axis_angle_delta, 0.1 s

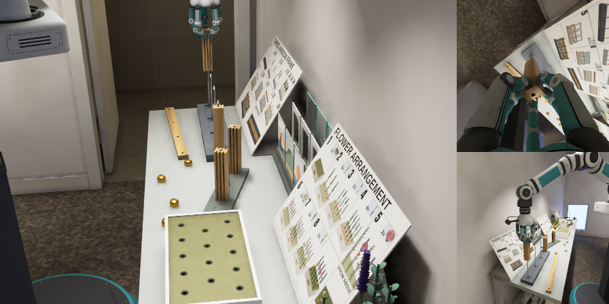R 699 266 300, -1 -4 -100, -33 -94 4, 28, tips 0 -19 147, 22 -6 150, 13 20 149, -13 20 149, -22 -6 150. Base. Camera -77 -1439 784, 40 80 -45, 89 -45 -2

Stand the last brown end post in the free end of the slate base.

position: 0.0 0.0 -3.6; gripper: 1.3; thumb: 0.0 1.3 -0.7; index: -0.5 0.0 -0.1; middle: -0.3 -0.9 -0.3; ring: 0.2 -0.9 -0.4; little: 0.6 0.0 -0.2
